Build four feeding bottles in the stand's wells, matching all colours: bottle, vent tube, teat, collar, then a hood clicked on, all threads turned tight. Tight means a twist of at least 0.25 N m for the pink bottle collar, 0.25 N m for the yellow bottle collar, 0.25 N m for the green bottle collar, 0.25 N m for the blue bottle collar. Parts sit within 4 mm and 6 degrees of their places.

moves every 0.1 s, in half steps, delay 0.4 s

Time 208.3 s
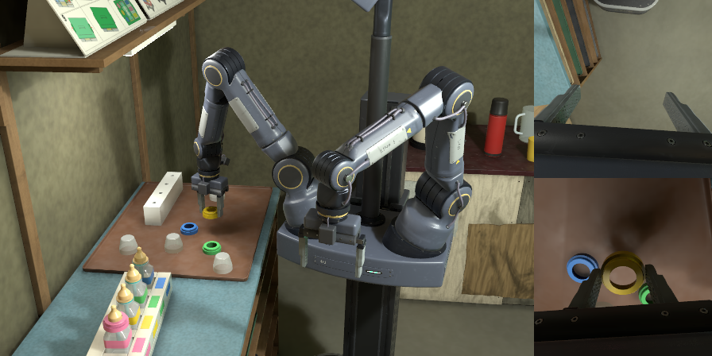C524 R451726679500600500591500459057e470600649 L533680525500600500593500464110e595593563

R477474414498462500500
R477474414498462500500
R478474418500464500500
R477476416500462500500
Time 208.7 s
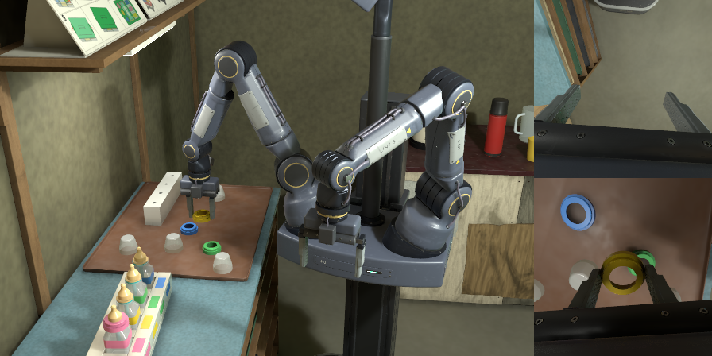C524 R446720662500600501599500486057e478594644 L533680525500600500593500464110e595593563

R478476418498464500500
R478476418498464500500
R478476418500464500500
R477474416500462500500
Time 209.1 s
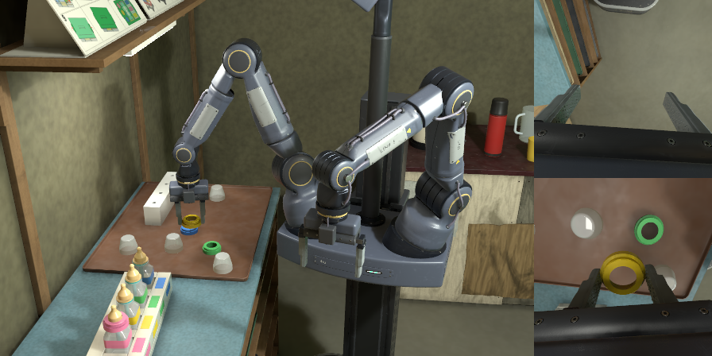C524 R441716645500600501599500510057e483591643 L533680525500600500593500464110e595593563

R477474414498462500500
R478476418498464500500
R478476418498464500500
R477476416500462500500
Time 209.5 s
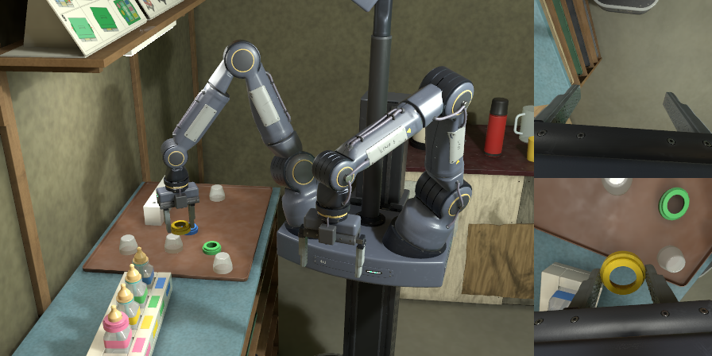C524 R435710625500600501591500541057e483591641 L533680525500600500593500464110e595593563

R477474416500462502500
R477474416500462502500
R477474416498462500500
R478476418498464500500
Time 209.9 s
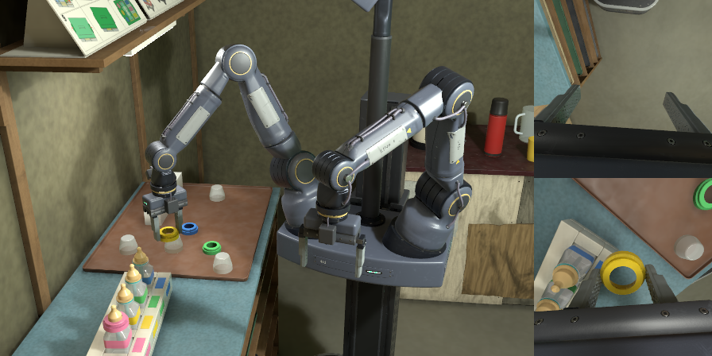C524 R429705607500600500577500564057e479593637 L533680525500600500593500464110e595593563

R477476416500464500500
R477478416500464500500
R475480417498462500500
R477482416498462500500
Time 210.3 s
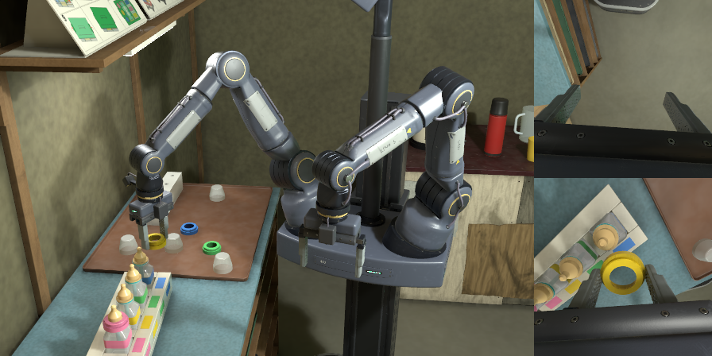C524 R424701591500600500558500581057e474596631 L533680525500600500593500464110e595593563

R477488414500464502500
R474496409500464502500
R478520420498470500500
R486558446498480500500
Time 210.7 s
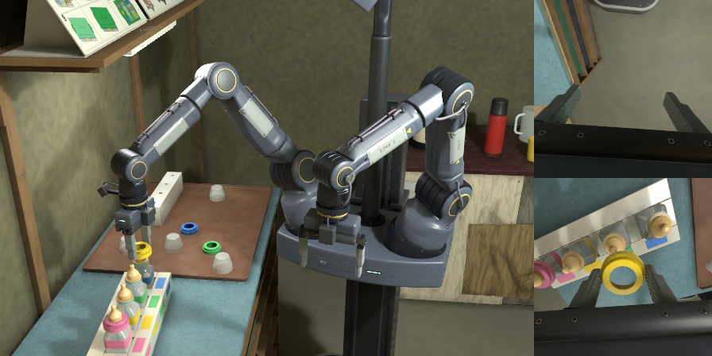C524 R418696570500600500530500595057e468601622 L533680525500600500593500464110e596593563

R494574475498488502500
R499566492
R502544500500500500500
hold
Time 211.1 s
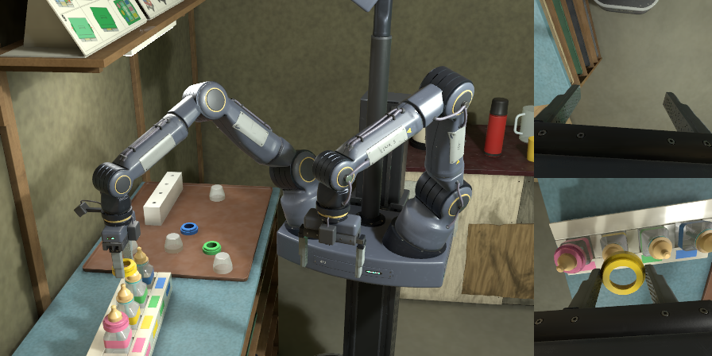C524 R413697554500600500508500600057e461610610 L533680525500600500593500464110e596593563

R502502502
hold
hold
R504502499
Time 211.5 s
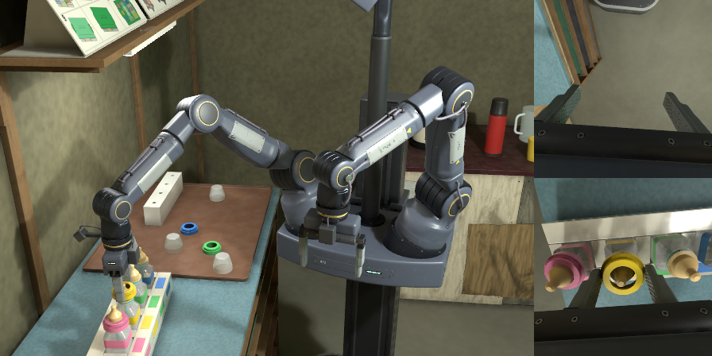C524 R412711550500600500503500600057e457617605 L533680525500600500593500464110e596593563

R504506497e504502489
R504510499
R504508499
R502508502
R502506502
